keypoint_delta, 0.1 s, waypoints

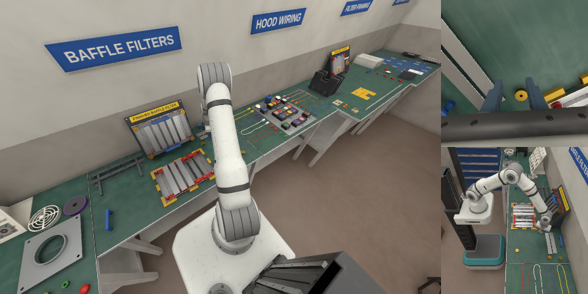R -72 707 679, -1 100 -1, 13 -1 -99, 36. Base. Camera 769, 0 77 64, 100 0 0

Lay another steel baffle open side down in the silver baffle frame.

R531503576485500495517500504
